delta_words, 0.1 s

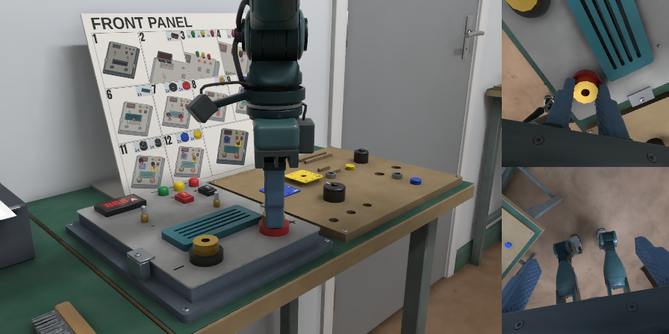R 527 -1 836, 0 100 0, 99 0 15, 110. L 26 226 535, 0 100 0, 0 0 100, 25. Base. Camera 269, 0 30 95, 100 1 0

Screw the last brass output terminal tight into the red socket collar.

R right 0 L left 1 cw 27 close 25 B500500500
